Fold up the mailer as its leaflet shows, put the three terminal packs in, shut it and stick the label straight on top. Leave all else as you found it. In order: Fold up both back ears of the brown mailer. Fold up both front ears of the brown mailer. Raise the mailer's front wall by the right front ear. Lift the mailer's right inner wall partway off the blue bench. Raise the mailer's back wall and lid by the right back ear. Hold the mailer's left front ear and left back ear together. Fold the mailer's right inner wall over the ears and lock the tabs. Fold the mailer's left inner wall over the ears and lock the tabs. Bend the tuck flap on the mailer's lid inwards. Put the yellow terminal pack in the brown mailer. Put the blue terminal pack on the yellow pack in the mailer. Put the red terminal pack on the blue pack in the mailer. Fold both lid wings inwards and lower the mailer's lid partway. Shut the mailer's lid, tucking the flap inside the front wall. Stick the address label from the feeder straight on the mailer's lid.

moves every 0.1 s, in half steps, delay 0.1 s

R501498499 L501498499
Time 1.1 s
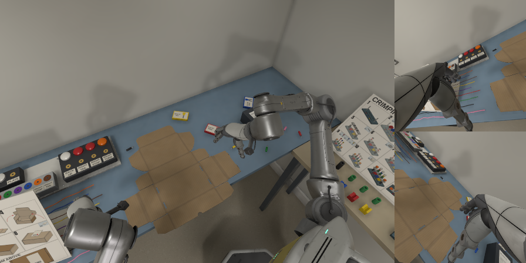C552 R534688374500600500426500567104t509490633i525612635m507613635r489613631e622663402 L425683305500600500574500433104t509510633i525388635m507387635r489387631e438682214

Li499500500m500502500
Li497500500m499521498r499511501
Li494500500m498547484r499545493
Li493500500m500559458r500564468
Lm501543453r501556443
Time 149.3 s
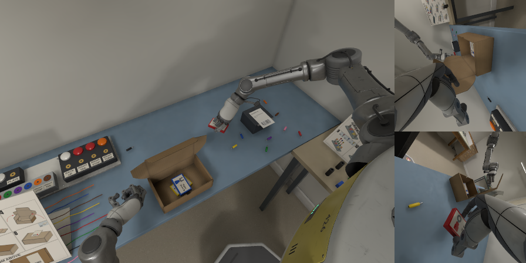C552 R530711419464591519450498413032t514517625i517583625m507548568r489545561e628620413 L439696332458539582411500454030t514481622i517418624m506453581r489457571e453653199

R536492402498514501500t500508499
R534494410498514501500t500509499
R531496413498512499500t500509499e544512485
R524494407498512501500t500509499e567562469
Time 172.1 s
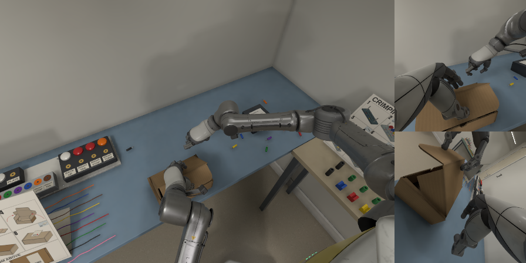C552 R498710392481596522414494450027t515520622i517581623m507547580r489543571e609645371 L494695346535586537552515416057t513486634i524413636m506413635r489412631e482697228

R416538461462500480500 L502508494508500504500t500500501
R430546454466500482500 L502508496510500506500t500499500
R444550450470500484500 L502510496512500506500t500499500
R460546450476500486500 L502510496512500506500
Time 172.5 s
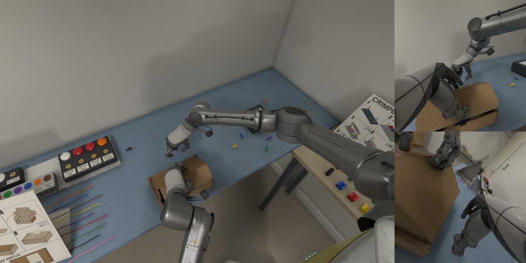C552 R481717385494600497413493451027t515520622i517581623m507547580r489543571e578646366 L494696345534585540551520416057t512486634i524413636m506413635r489412631e484697224

R486534458486500490500 L502510496512502508500
R504518472 L504508498510502506500t500499500
R512508486500502500500 L504506500506500504500
R510502494 Lr500501500
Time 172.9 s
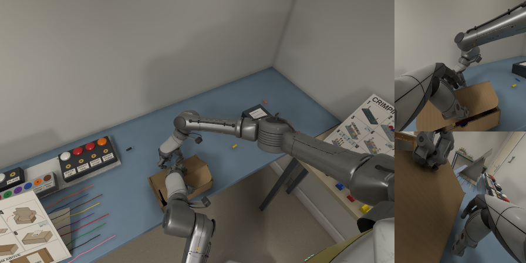C552 R475726375503598482413494452027t515520622i517581623m507547580r489543571e566648360 L494698345530583547549529418056t513486634i524413636m506413635r489412631e486698219

hold
R502500498 L500500500502500500500t500498500
hold
hold
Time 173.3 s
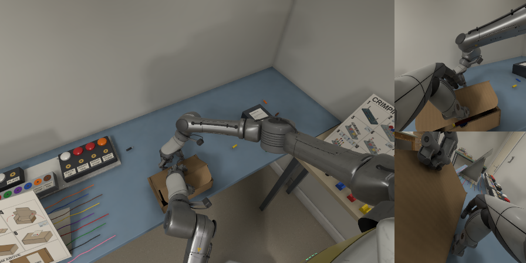C552 R476727374502598482412493453027t515520622i517581623m507547580r489543571e567649360 L494698345529583548549530418057t513486634i524413636m506413635r489412631e487698218

hold
hold
Lt501497499
R504496498
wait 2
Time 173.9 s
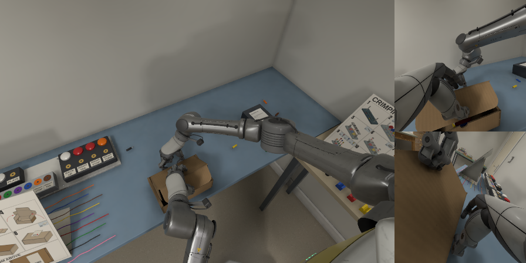C552 R476727374502598482412494453027t515520622i517581623m507547580r489543571e568649360 L494698345529582549549531419056t513485633i524413636m506413635r489413631e487698218

L502500500502500502500
R506498498 L502504500510500506500t501496501i500503500m500503500
R510498498500502500500 L502510498520502512500t500492500i500504500m500502500
L504514498524502514500t500492500m500502500e522504468
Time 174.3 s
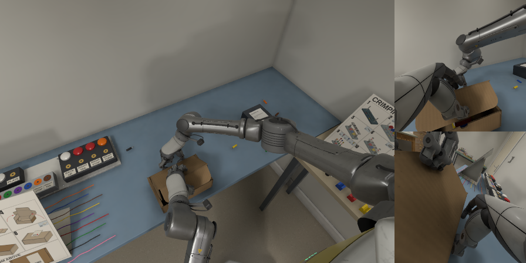C552 R476727374502598482412494453027t515520622i517581623m507547580r489543571e568649360 L494699346527581552548536420053t513484634i524415636m506414635r489413631e488698217

R504498498500502500500 L504516498524502514500t500493499i500504499m500503499e520504470
L502514500524502514500t500493499e526502476
L500512502522500512500t500493499i500503499m500504499e538502482
L500514502522500512500t500492499i500503500m500504500r500501500e550504488
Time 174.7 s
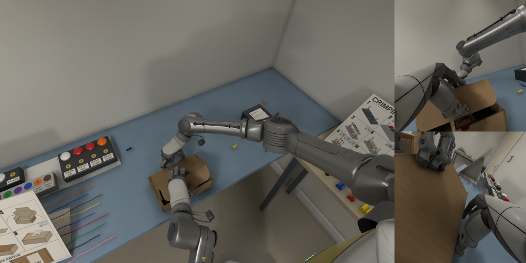C552 R477727374502598482412494454027t515520622i517581623m507547580r489543571e570650361 L494701346520574565543553427046t514479634i524419635m507416635r489413631e493699211

L500514502520500512500t500491499i500504500r500501500
L500514502520500512500t500491499i500504500m500504500r500502500
L500516502520500512500t500489499i500505500m500504500
L502522498520500510500t500489498i499506499m500505499r500502500
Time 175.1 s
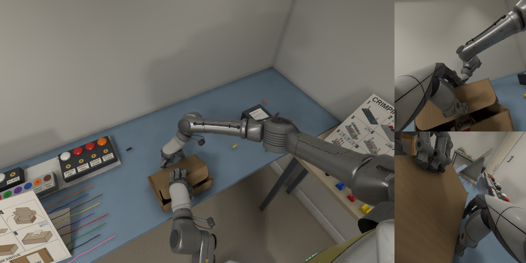C552 R477727374502598482412494454027t515520622i517581623m507547580r489543571e570650361 L493703347514565575537566435040t514476633i525421635m507419635r489414631e503700208

L504528494516500510500t500491499m500504500
L506532492514500510500t500492499i499506500m500505500r500502500
Rt500501499 L506532490512500508500t500495499i500504500m500503500r500501500
L506522488500500500500t500499500i500501500m500501500
